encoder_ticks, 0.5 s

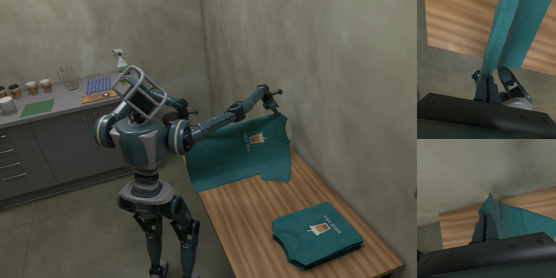R joints 101 49 -111 35 -95 69 -136, 602 -629 1063, 25 -39 -89, -83 -56 1, 4. L joints 108 -10 -93 97 -72 82 50, 274 -136 1063, -1 0 -100, -82 -57 1, 4. Torso joints 438. Base. Camera -1170 -788 2095, 78 28 -56, 27 -96 -10
3200,2604,781,2447,971,2828,505,4,3280,1937,992,3156,1226,2978,2621,4,438,0,0,2048

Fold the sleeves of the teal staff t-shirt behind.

3200,2605,782,2451,968,2827,509,3,3278,1938,991,3160,1223,2977,2623,1,449,0,0,2048
